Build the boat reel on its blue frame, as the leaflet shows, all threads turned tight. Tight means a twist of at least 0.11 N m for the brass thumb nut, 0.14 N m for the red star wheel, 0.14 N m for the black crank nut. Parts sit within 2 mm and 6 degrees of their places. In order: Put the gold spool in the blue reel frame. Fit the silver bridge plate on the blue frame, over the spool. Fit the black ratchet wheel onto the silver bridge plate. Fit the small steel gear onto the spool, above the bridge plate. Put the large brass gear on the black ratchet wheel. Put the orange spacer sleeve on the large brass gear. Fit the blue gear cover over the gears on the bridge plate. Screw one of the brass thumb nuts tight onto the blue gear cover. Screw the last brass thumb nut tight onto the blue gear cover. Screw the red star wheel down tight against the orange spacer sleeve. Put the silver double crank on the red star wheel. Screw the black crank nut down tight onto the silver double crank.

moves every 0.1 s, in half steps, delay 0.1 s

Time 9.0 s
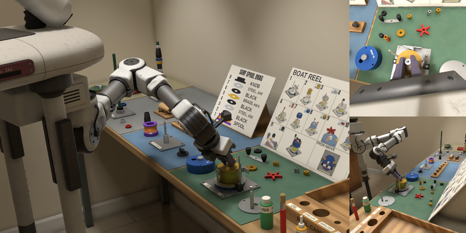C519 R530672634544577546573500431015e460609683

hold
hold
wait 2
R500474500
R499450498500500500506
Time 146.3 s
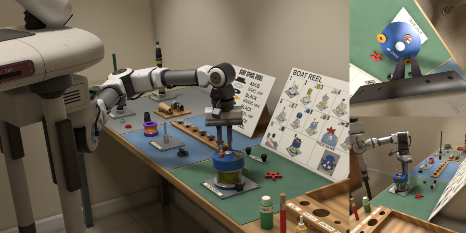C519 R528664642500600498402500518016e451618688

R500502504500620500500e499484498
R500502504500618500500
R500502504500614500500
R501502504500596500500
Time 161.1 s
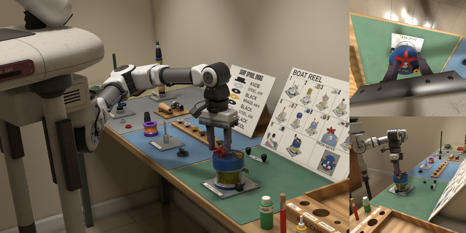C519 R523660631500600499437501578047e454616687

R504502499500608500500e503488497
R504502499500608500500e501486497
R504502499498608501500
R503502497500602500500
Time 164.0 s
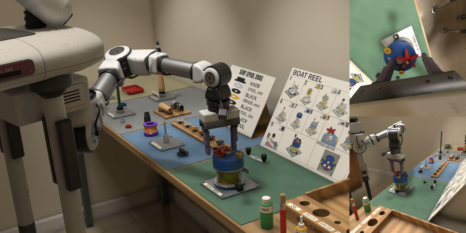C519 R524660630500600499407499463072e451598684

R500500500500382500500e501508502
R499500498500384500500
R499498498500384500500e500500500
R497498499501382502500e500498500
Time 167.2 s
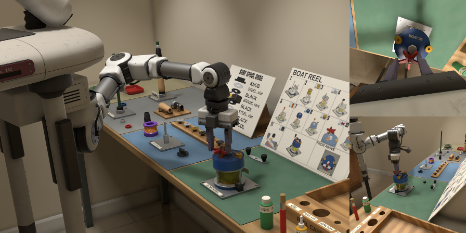C519 R523660631500600499570500428047e452608686

R505500502500618500500
R504500500498618501500
R504500500498616501500e510534503
R506500498498618501500
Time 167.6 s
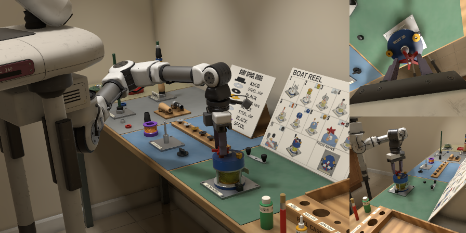C519 R524660631500600499496499400047e454614687

R506500498498618501500e510514498
R503500497498618501500e500494500
R503500497498616501500
R502500495498618501500
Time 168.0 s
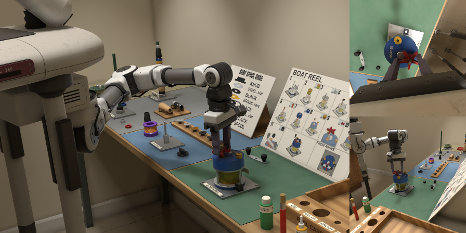C519 R525660631500600499425499434047e455615686

R502500495498618501500e504498499
R500500496498618501500e499488498
R500500496498618501500
R499500496498618501500
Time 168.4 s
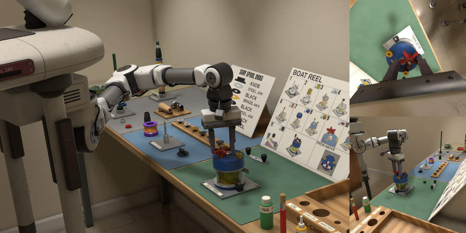C519 R525660630500600499400500498047e456615686

R499500496498618501500e498494501
R497500497500618500500
R497500497500618500500
R497500499501618502500e504504499
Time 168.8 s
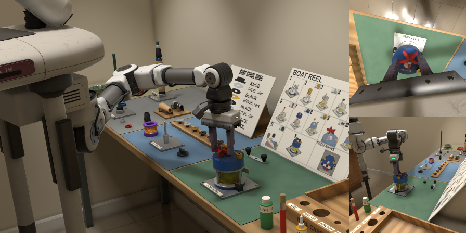C519 R525660629500600499430501571047e456615686

R496500500500618500500e494486500
R496500500500618500500
R496500501500618500500
R496500501500594500500
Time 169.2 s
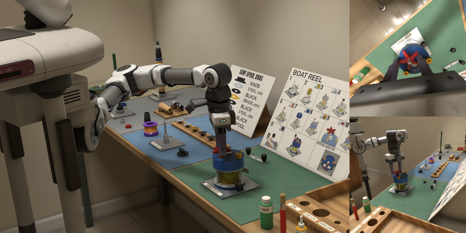C519 R524660629500600499513501599047e455616687

R498500501500550500500
hold
hold
R500500500500500500525
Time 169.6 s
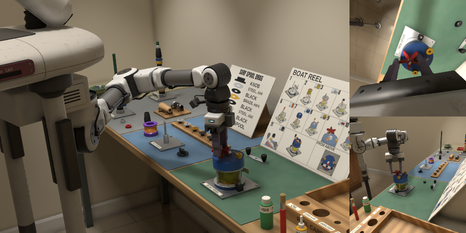C519 R523660629500600499544501590047e456618687

hold
hold
hold
hold
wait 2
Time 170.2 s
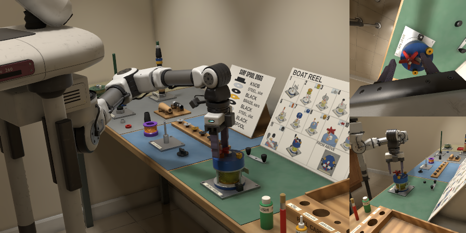C519 R523660629500600499544501590072e456618687

hold
R500500500500492500500
R503500501500456500500
R503500501500414500500
R501500502500388500500
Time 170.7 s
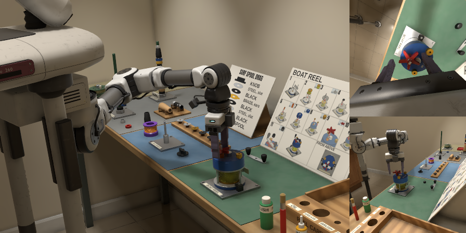C519 R523660629500600499534501594072e455617687

R500500500500382500500
R501500502501382502500
R501498502500382500500
R501498502500382500500
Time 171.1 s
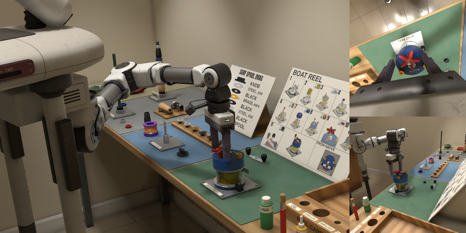C519 R524660629499600499449500586072e454610686

R500500500500384500500
R501500502500384500500
R501500502500382500500e492458490
R501500502500382500500
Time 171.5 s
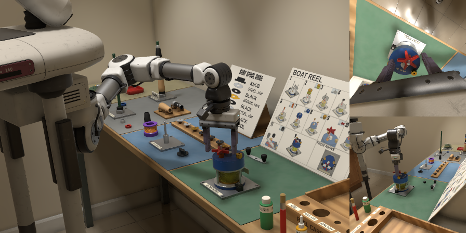C519 R524660629499600499405500532072e453605685

R502500499500382500500
R501500502500382500500e496484495
R501498502500382500500e497496499
R501500502500382500500e498498501
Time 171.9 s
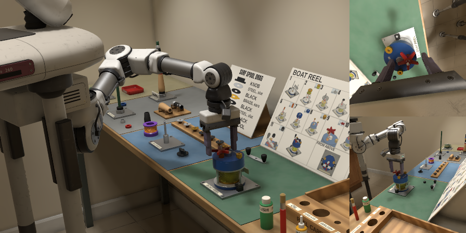C519 R524660630500600499417499445072e451598683

R503500501500384500500e501504502
R502500499500384500500e500498500
R500500500500382500500e501508502
R501498502500382500500e500500500
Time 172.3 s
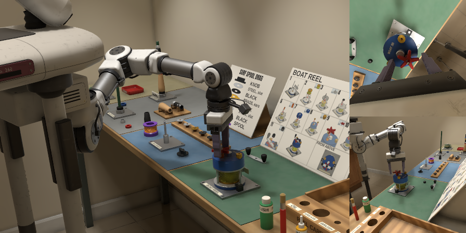C519 R524660630500600498482498402072e451598684

R501500502500382500500e499496498
R501500502501382502500e502500499
R500500500501382502500e501496497
R503500501500382500500e503508501
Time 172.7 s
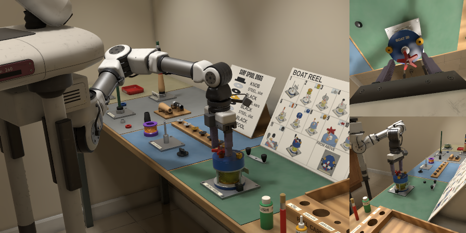C519 R524660630500600498559499419072e452598683

R501500502502382499500e500500500
R501500502502382499500e499494498
R501500502500382500500e502500499
R501500502500382500500
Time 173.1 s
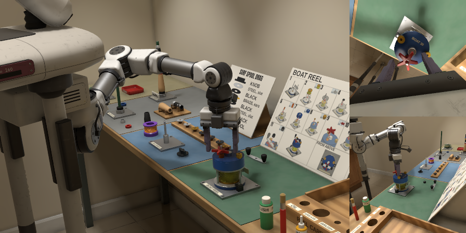C519 R525660630500600499599500487072e451598683

R501500502500390500500e498482494
R500500500501428502500
R500500500500470500500
hold
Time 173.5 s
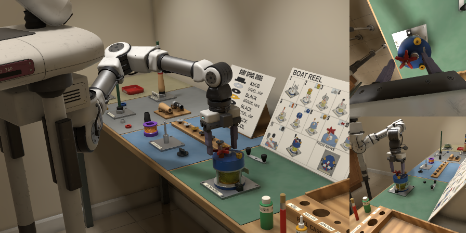C519 R525660631499600499588501547072e451595683

R500500500500500500460
R499500498500500500460
R500500500500500500460
R500500500500500500460
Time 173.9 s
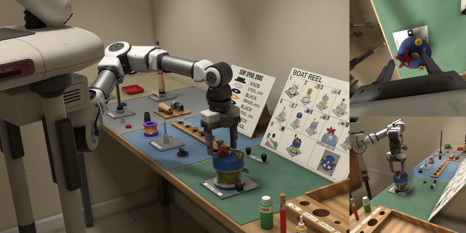C519 R525660631500600499588501547068e451595683

R500498500500500500460
R500500500500500500490
R500500500500508500490
R499500498500546500490
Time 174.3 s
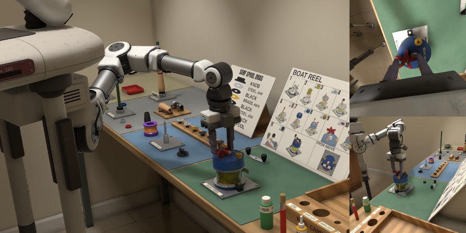C519 R525660631500600499588500547047e451595683

R500500496500586500500
R500500496500612500500
R498500494500618500500e510542509
R498500494500618500500
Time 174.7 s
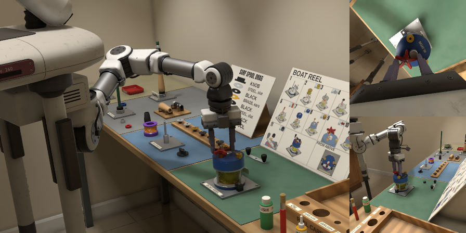C519 R525660630500600499600500501047e452599684

R496500495498618501500
R496500495500618500500
R495500498500618500500
R495500498498618501500e507538506
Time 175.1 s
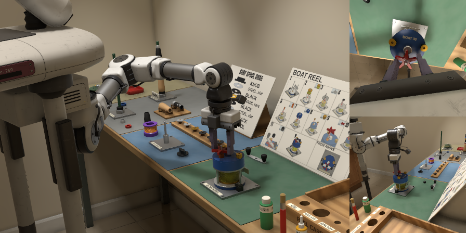C519 R525660629500600499570499428047e454607685

R495500498498618501500
R494500500498616501500
R494500500500616500500
R494500502500618500500
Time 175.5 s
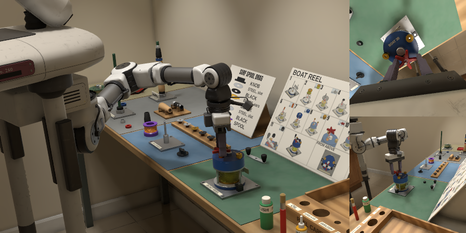C519 R524660629500600499486499401047e455614686

R494500502498618501500e496502501
R495500504498618501500
R495500504500618500500
R498500505500618500500e496502501
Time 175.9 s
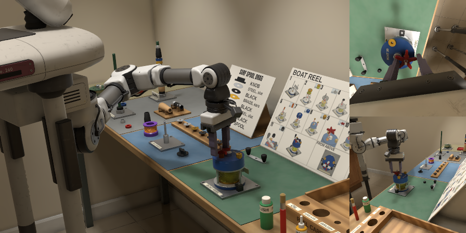C519 R523660629500600499425499434047e454615687

R498500505499618503500e497488499
R500500504500618500500
R500500504500618500500e502506499
R502500506500618500500e497490499
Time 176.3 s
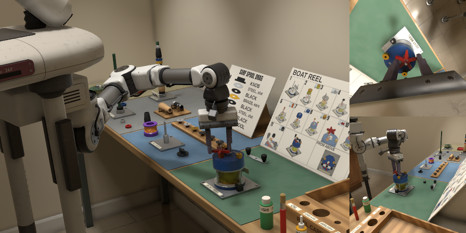C519 R523660630500600499402500518047e454616687

R501500504500618500500
R503500503500616500500
R503500503500618500500e504502499
R505500502500618500500e501486497
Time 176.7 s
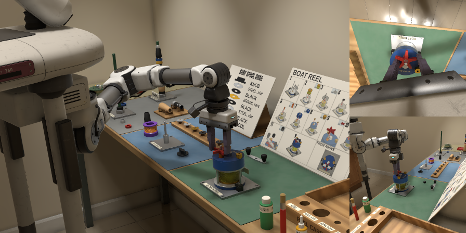C519 R523660631500600499437501578047e454616687

R504500500500618500500
R504500500500618500500
R504500499500610500500
R504500499500574500500
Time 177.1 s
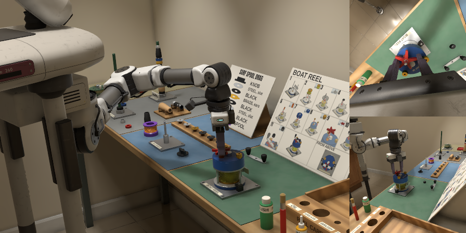C519 R524660631500600499513501599047e454616687

hold
hold
hold
R500500500500500500525
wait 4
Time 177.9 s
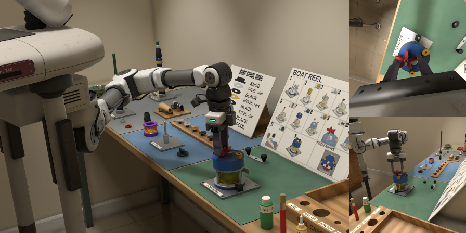C519 R524660631500600499544501590047e455618687

hold
hold
hold
hold
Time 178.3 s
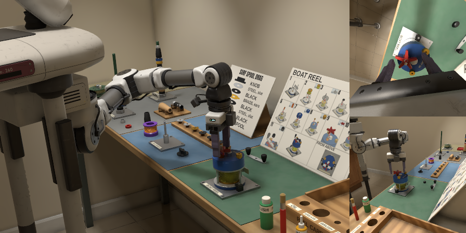C519 R524660631500600499544501590072e455618687

hold
R500500500500476500500
R499500498500432500500
R497500499500398500500
R497500499500384500500
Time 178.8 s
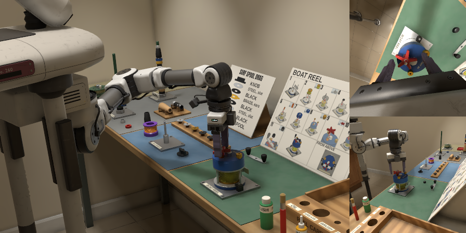C519 R524660631500600499516501599072e455616687

R499500498500382500500
R499500498500382500500
R500498500500384500500
R498498501500384500500
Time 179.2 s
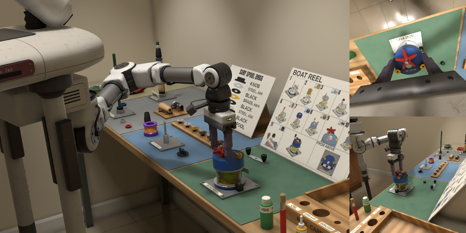C519 R524660631500600499440501580072e453610686

R497500499500382500500
R497500499500382500500
R499500498500382500500
R500500500500382500500
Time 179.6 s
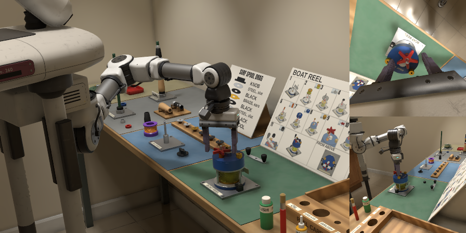C519 R524660631500600499403500523072e452605685

R500500500500382500500
R500498500500382500500e492472495
R497500499500382500500e497488497
R497500499500382500500e497492499
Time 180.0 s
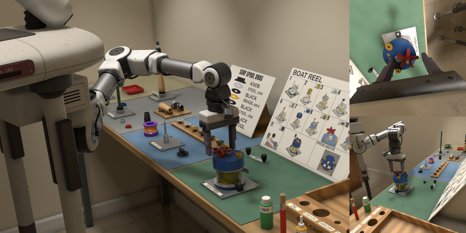C519 R524660630500600499423499437072e451598684

R499500498500384500500e501506502
R499498498500384500500e498500501
R499500498500382500500e498500501
R498500501500382500500e496500501
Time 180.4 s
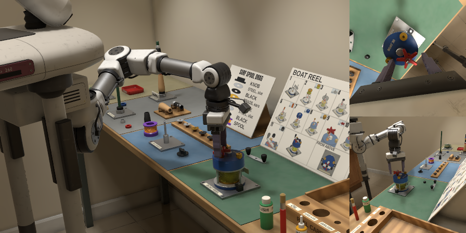C519 R523660630500600499482499402072e451599684

R499500498500382500500e499494498
R499500498500382500500e503506501
R499500498500382500500
R499500498500382500500e503508501
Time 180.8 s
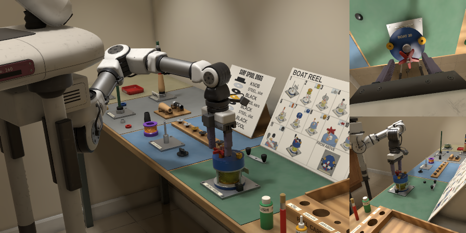C519 R523660630500600499567499425072e450598684

R498500501501382502500e502502499
R500500500501382502500e501494497
R500500500501382502500e500498500
R499498498502384499500e499494498
